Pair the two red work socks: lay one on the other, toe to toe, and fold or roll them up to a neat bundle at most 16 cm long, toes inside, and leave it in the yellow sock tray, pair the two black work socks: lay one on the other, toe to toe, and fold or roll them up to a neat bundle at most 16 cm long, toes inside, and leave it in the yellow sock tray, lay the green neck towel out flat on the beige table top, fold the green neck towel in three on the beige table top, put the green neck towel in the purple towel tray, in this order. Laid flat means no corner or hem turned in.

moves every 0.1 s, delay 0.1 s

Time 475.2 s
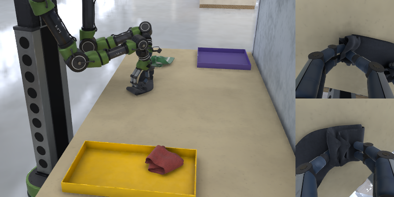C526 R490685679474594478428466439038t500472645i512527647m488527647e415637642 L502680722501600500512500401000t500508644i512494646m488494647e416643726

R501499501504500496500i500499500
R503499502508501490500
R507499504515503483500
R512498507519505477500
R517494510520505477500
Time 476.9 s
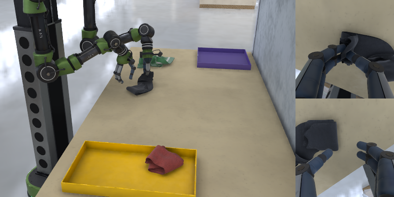C526 R470672668501600501424501435050t500466646i512533647m488533647e380644625 L501678704498597522509522403000t500508644i512494646m488494647e420643729

R475501486 L499519486508501501500
R485500492 L499513493504500500500t500487493i500510494m500512493
Lt500503499i500495499m500496498
Lt500516502i500482501m500483500
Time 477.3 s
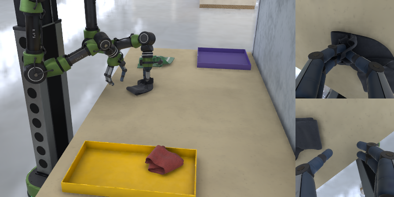C526 R460672662501600500424501435050t500466646i512533647m488533647e370643621 L501685699497594534508534406000t500508643i512494646m488494647e423644729

R499500500 Lt500520503i500480501m500481500
Lt500519502i500482501m500481500
Lt500509501i500492500m500491500
Lt500502500
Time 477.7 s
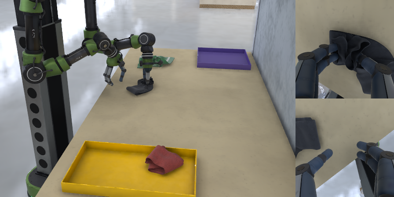C526 R460672662500600500424500435050t500466646i512533647m488533647e370643621 L501685699497594534508534406031t500525646i512476646m488477646e423644729

hold
L499499498495500499500
L499499496489500499500
L498499492480501498500
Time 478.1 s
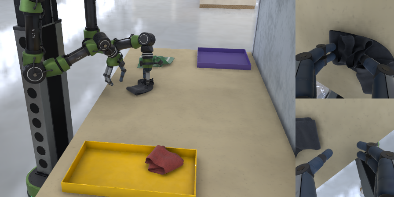C526 R460672662500600500424500435050t500466646i512533647m488533647e370643621 L501685698497594533508533406037t500528646i512474646m488473646e423643729

L498498487473501497500
L498496481471500496500
L499493477473500497500
L499486480481500498500
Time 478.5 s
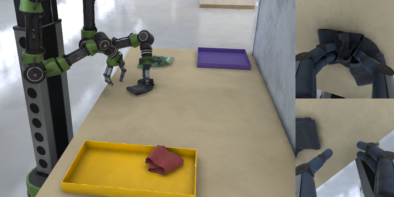C526 R460672662500600500424500435050t500466646i512533647m488533647e370643621 L501685694500600506508506401037t500527646i512474646m488473646e418643730

R501500501 L500478488
R504501503 L503471507498499499500
R508502505 L507468527503499499500
R512503508 L511470548506499499500
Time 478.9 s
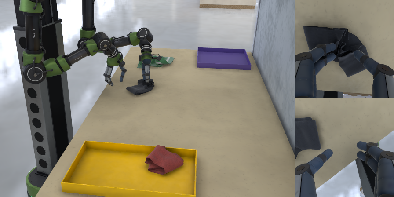C526 R461672662500600500424500435050t500466646i512533647m488533647e370643621 L501679689501600490508490401037t500527646i512474646m488473646e416643730

R516504511 L515473562506498499500
R518505512 L518478570506497498500
R520505513 L520482574505496497500
R522504512 L522487575504495495500
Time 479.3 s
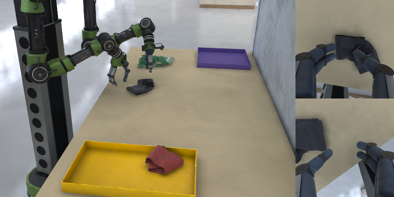C526 R466674665500600500424500435050t500466646i512533647m488533647e376643623 L506669707503600496510495401037t500527646i512474646m488473646e421643728

R523504512 L524491576503493493500
R523504512 L525495574502492491500
R522504512 L525497572502492490500
R519504510 L522497562502493491500
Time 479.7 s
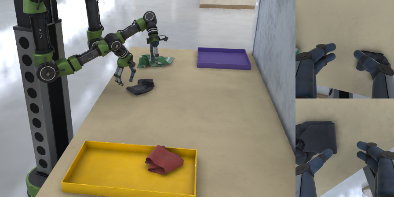C526 R474675669500600500424500435050t500466646i512533647m488533647e383644627 L515666732511599498517496401037t500527646i512474646m488473646e429643729

R516503508 L518498551502494493500
R510501504 L511499532501496496500
R504500502 L505499516
L500498504501499499500
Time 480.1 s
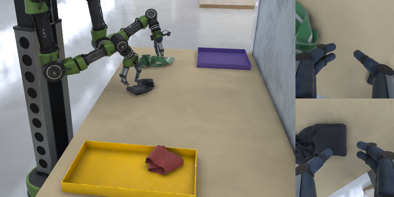C526 R480677672500600500424500435050t500466646i512533647m488533647e389643629 L523665750519598500524495403037t500527646i512474646m488473646e436643732

L499498500
hold
hold
R499509499
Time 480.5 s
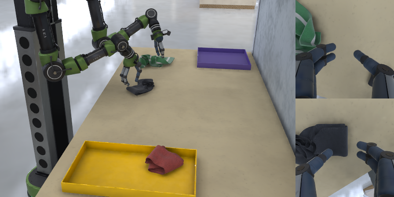C526 R480677672500600500424500435050t500466646i512533647m488533647e390643629 L523665751520598501524496403037t500527646i512474646m488473646e436643733

R498519499
R498529498
R498532498
R498528499
